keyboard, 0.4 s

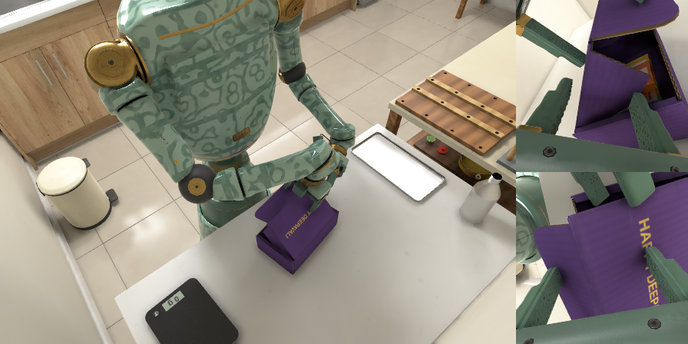R 59 854 605, -19 97 18, 70 26 -66, 88. L 117 889 642, -44 24 -86, -48 75 46, 61. Base. Camera 1001, -6 77 63, 100 7 0

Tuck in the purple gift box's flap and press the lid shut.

R> d3 f8 s3 k7 l7 x6
